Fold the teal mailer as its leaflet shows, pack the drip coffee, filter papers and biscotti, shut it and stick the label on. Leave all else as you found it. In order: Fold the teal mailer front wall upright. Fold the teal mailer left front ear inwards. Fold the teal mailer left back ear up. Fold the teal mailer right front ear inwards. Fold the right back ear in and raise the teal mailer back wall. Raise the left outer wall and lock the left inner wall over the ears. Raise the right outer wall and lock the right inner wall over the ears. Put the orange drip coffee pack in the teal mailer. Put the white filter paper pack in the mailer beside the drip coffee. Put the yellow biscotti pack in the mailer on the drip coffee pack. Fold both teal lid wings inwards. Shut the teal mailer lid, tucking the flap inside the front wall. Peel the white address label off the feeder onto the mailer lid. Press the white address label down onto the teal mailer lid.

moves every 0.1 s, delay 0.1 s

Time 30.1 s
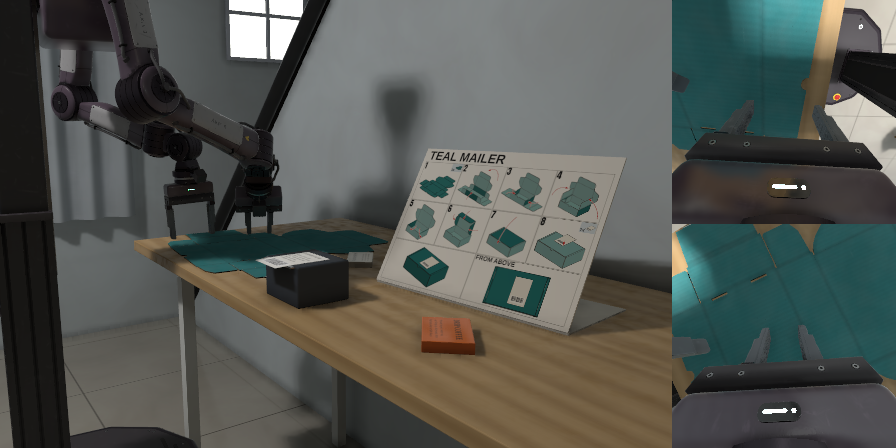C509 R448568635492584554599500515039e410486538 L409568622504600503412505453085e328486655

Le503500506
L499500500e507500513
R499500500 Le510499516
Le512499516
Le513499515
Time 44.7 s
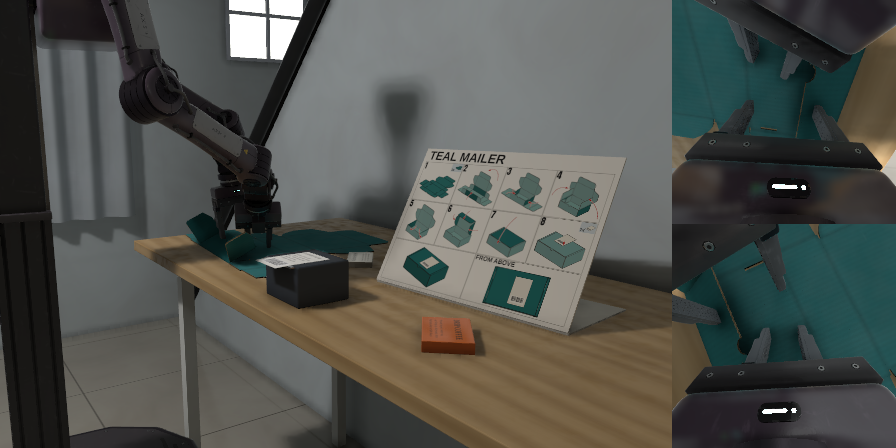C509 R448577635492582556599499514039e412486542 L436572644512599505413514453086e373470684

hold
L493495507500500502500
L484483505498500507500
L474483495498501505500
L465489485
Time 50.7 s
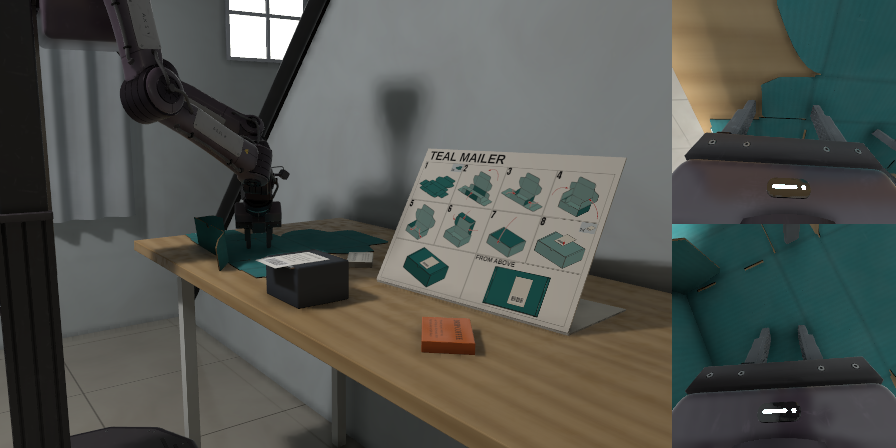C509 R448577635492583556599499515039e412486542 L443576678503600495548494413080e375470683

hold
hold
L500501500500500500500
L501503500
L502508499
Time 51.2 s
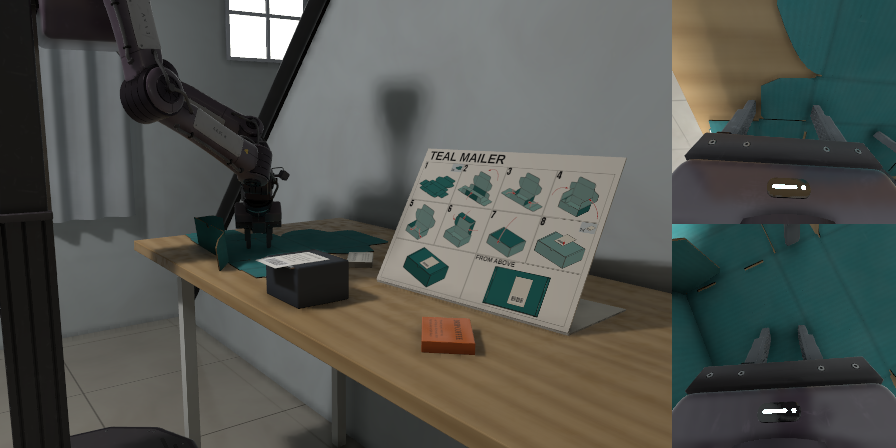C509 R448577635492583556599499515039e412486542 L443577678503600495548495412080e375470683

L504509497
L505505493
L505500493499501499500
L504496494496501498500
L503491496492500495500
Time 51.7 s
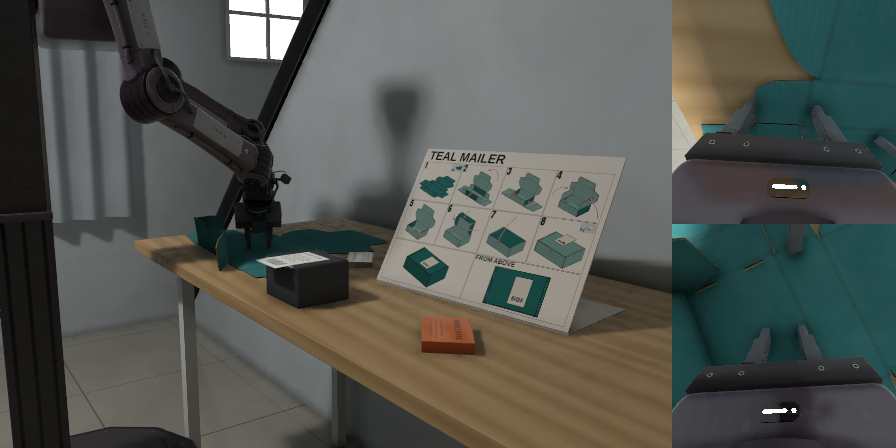C509 R448577635492583555599499515039e412486542 L444578677503600495548494412081e377470681

L503486495490500492500
L504481494488500490500
L505476492485500488500e474499519
L507473488483499486500
L510471484482499484500
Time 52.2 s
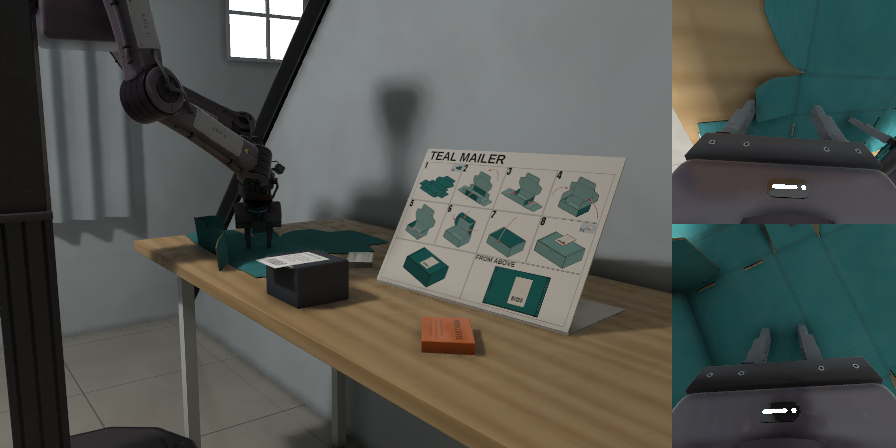C509 R448577635492583555599499515039e412486542 L445566676523593471545463419082e364470690

L512474478485499485482
L516482473490498487500
L518496468496498491464
L520510465501499496500
R495509498 L518525465505500501464
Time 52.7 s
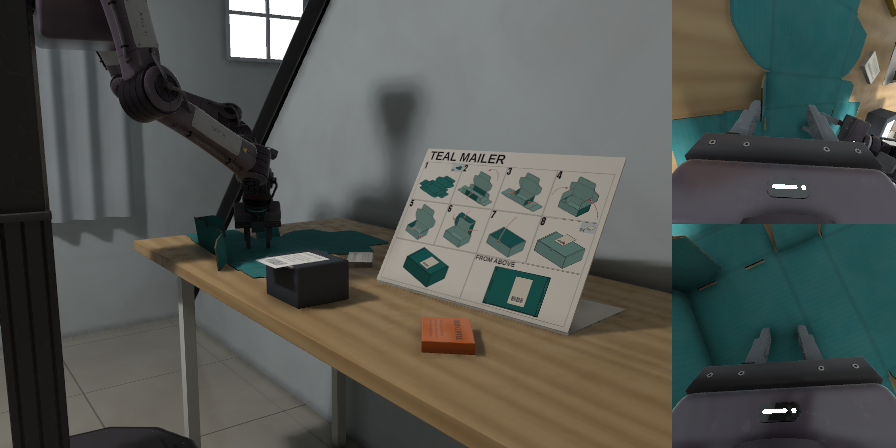C509 R447577634493583555599499514038e412486542 L451557666536587466541452422048e356472690

R495499498 L514537473509499505500
R498483490497499500500 L513529481510499505500
R503462477497498498500 L507519486511500504500
R501455462495497495500 L500515488510500503500
R494463451491494493500 L499512492507500502500
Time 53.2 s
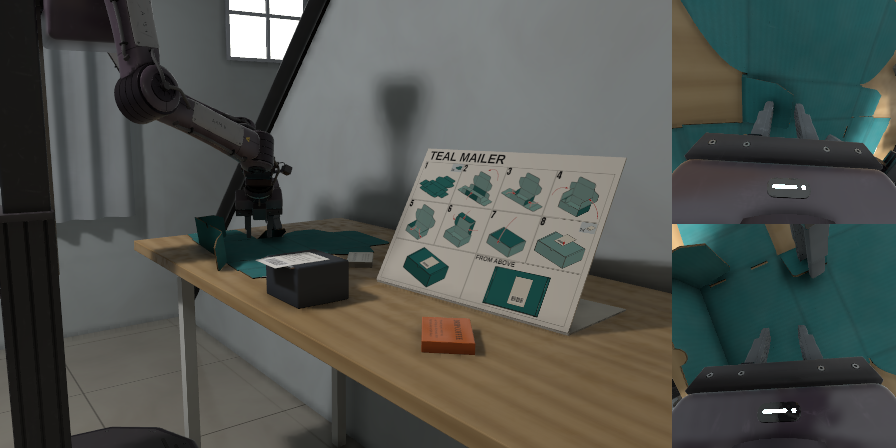C509 R448562623494587549598496518039e409484530 L457573655527595485546473415031e367476679

R490471447488492492500 L498502499501500500500
R490476446486491491500 L496485508493500496500
R485483446486491492500 L488471506495505495508
R477490447486491493500 L477464493507513497500e474494524
R469500449486491493500 L468475476516519499515
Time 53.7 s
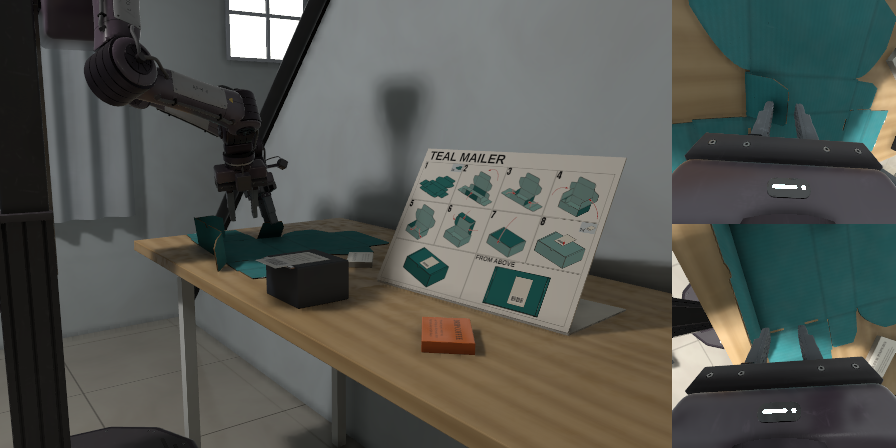C509 R439553594502597525593489536039e407475507 L450561654530594485533475409031e359475686

R463511453486490493500 L465497465519521500500
R461519457488492495500 L469520464518519501520
R462525461492495497500 L478537469514516501500
R470536470496498499500 L487537479509510501500
R483548483 L494525492
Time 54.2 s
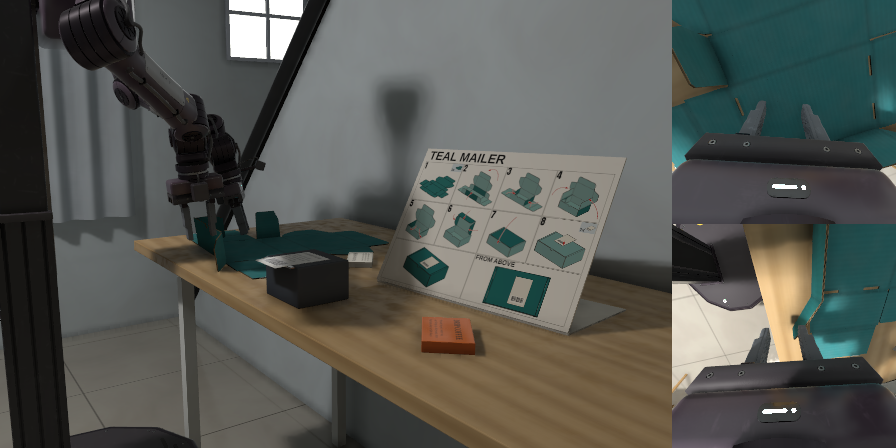C509 R421565574506599510588490547039e406463494 L438573639526597501507500400051e359477682

R493542493 L498515499500501500500
R497520499 L499512501
L500510500
R498500500 L501511501e508500496
L502513502
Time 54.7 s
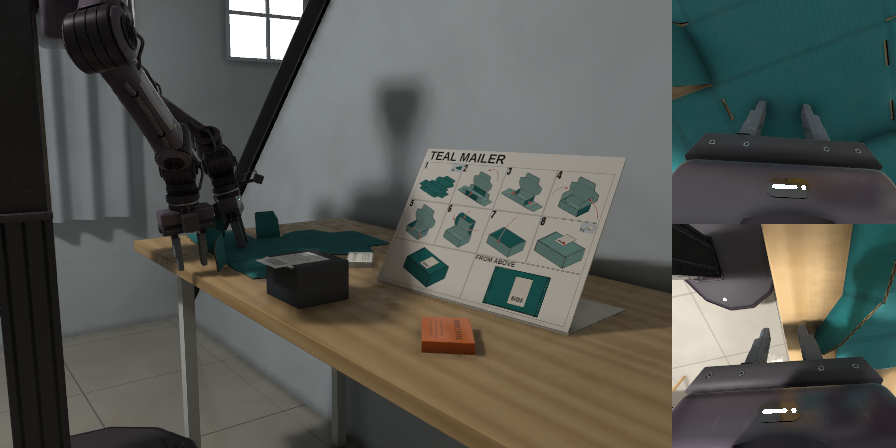C509 R419576572507599510588489547039e406466497 L438578639526596501506500400051e362477680

hold
hold
hold
hold
hold
hold
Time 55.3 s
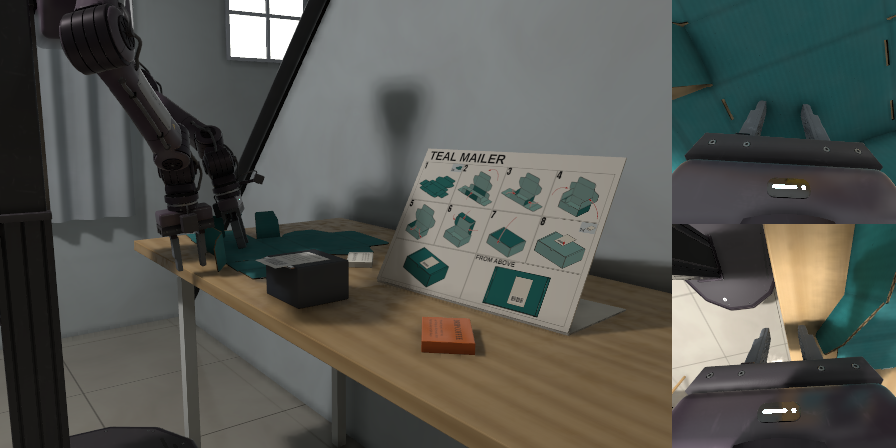C509 R419576572507599510588489547039e406466497 L438578639526597501506500400051e362477680

R502500501
R503500501
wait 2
R501500501
R503500501
R511500503499500502500
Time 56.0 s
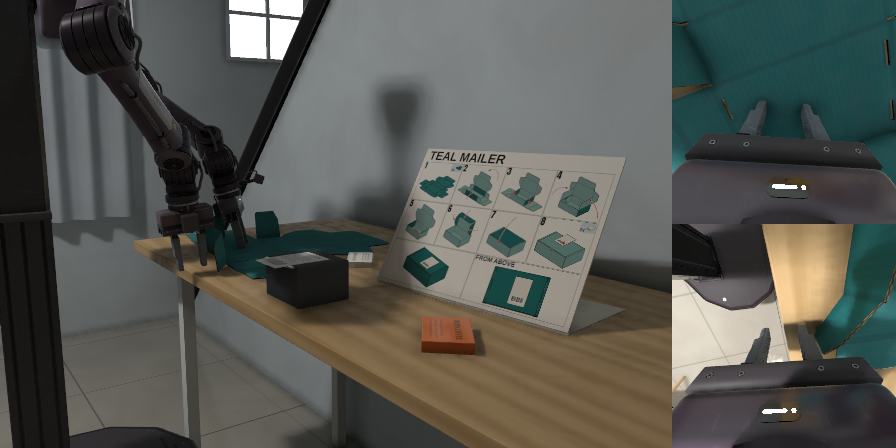C509 R420576572507599510588489547039e406467497 L438578639526597501506500400051e362477680

R521499505498501503500
R526498508
R528498510
R527499511
R525498513500500501503
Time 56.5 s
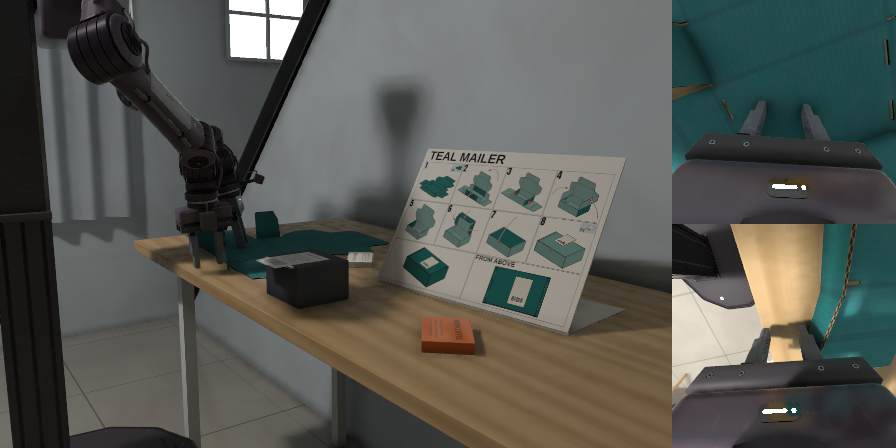C509 R432575576504600508588492546039e408471502 L438578639526597501506500400051e362477680

R520498518
R515499523500501500506
R508499529
R502499533
R494499536
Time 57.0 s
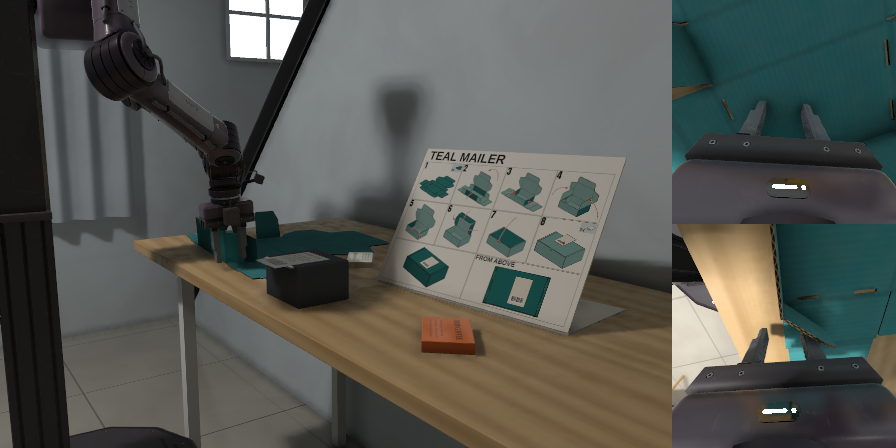C509 R438574590504600508589493546045e410478513 L438578639526597501506500400051e362477680

R489500535500500500491
R485500528
R485500520500499500474
R488501510
R492501502500500500467
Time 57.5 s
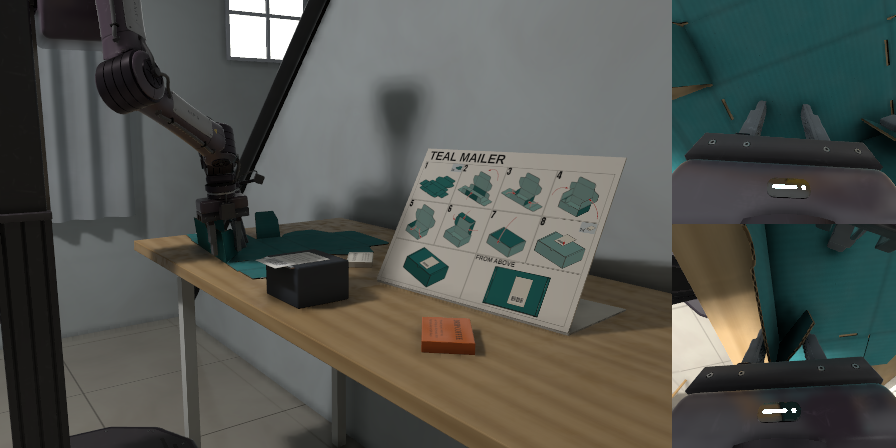C509 R432574602504600508588493546033e410482521 L438578639526597501506500400051e362477680

R496501499
R500501499
R500501499500500501500
R500501499500500501506
R500499499
R501493500
